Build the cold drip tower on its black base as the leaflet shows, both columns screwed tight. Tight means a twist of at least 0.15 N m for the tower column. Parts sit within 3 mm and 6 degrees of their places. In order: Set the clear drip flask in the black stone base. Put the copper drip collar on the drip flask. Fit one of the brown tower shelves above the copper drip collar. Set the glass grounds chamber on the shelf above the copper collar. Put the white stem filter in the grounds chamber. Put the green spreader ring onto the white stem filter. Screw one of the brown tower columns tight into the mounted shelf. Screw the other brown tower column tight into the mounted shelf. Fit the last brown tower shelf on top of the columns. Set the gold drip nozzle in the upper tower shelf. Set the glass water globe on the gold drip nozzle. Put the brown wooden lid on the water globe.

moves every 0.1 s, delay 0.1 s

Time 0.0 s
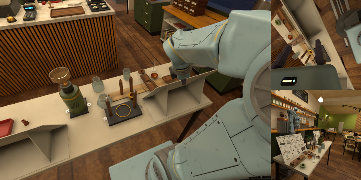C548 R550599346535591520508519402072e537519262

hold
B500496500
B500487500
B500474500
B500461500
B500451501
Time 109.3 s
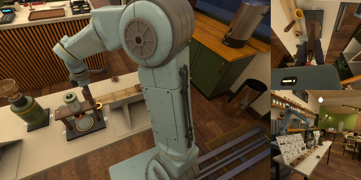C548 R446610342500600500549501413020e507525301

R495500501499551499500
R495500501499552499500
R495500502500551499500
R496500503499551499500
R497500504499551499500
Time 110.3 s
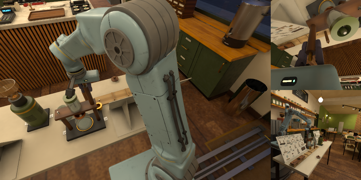C548 R443610345500600501401500488020e500526297

R502500504499554499500
R503500504499554500500
R503500503499553500500
R503500502499548500500
R503500501499543500500
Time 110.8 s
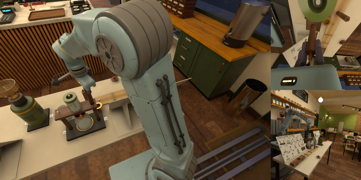C548 R444610347500600501437499578020e498526295

R502500501499536500500
R502500500499530500500
R502500500499527500500
R502500500499525500500
R502500499499524499500
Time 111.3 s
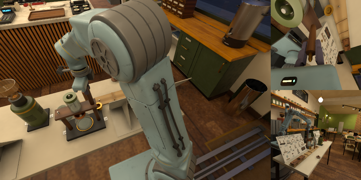C548 R446610347500600501498499600020e497526293

R502500499499524499500
R502500499499524500500
R502500499499524500500
R502500499499516500500
R501500499
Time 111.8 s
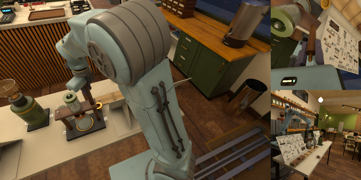C548 R447610347500600500541500591021e496526291

R501500499499502500500
hold
R501500499499501500512
hold
R500500499
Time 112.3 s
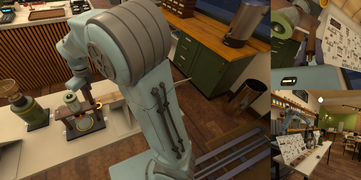C548 R447610347500600500545500589026e496526291

hold
hold
hold
R500489502
R501477503
R501464503500499500500
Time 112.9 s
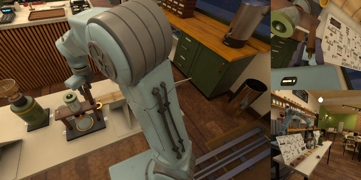C548 R447607347500600500546500589032e497526291

R497458504500496500500
R488473512500485500500
R479495520500474500500
R474509524500469500500
R474512523500468500500
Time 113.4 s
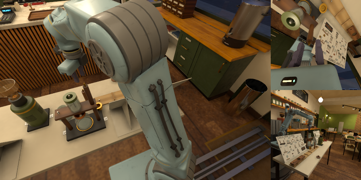C548 R441595354500600500520500598032e496527293

R474513524500468500500
R474515524500468500500
R476515522500468501500
R477516521500468501504
R480519518501468501500
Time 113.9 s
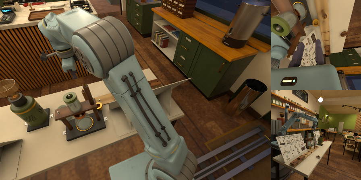C548 R427602366500600499459501591032e483537307

R483522515501468501500
R487524513500468500500
R490526511500468500500
R492530507500468501500
R495532504500468501500
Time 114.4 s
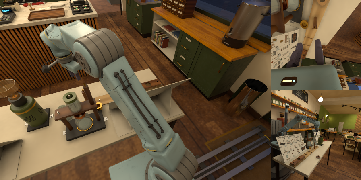C548 R419615374500600500414500551036e477546318

R497534502500469500500
R499533501501471500500
R500528499500476500500
R501519499500483500500
R500510500500492500500
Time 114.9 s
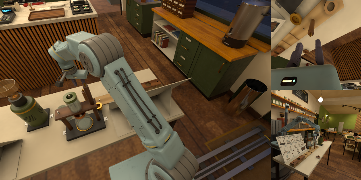C548 R418632375501600500400501501036e476552325

hold
hold
hold
R502510501
R503521502
R503527502500500500500
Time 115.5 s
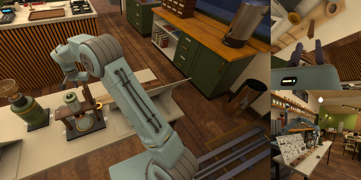C548 R419637375500600500400500497036e475553326

R503527501
R503525501
R502522501
R502517500
R502512500
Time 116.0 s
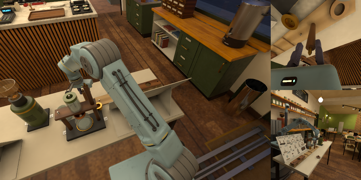C548 R420650375500600500400500497036e473558329

R501506500
hold
hold
R500500500500500500463
hold
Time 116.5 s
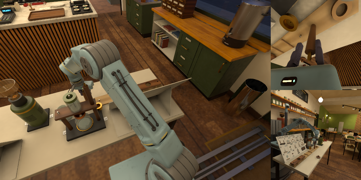C548 R420652375500600500400500497036e473559330

hold
hold
hold
hold
hold
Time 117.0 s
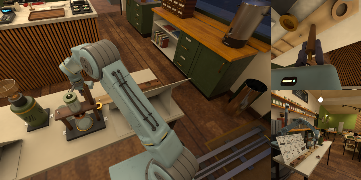C548 R420652375500600500400500497020e473559330

hold
R500488500
R500475500
R500465500
R500461500
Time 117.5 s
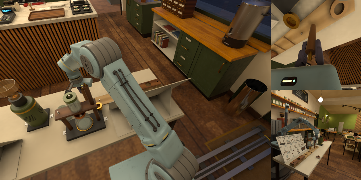C548 R420645375500600500400500497020e474557329

R500455499500499500500
R499450498500496500500
R498450494500486500500
R498455489500474500500
R497468484500463500500
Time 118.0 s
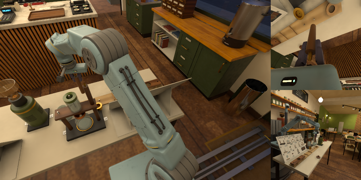C548 R420620373500600500402500482020e479548323

R496481481499456500500
R496488480499453500500
R497489480500454501500
R496490479500454501500
R496490479500453500500
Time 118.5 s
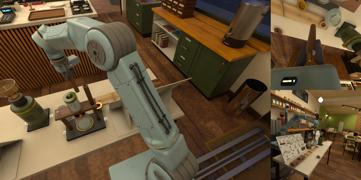C548 R418610363500600500448500415020e484543320

R496490480499453500500
R497489480499453500500
R496490479500453501500
R496490479500453501500
R497490480500454500500
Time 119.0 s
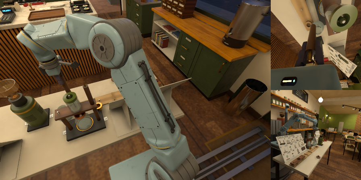C548 R416604351500600500535500406020e488539318

R496490480500454500500
R496490480500453500500
R497490480499452501500
R497490480499454501500
R496490480500453500500
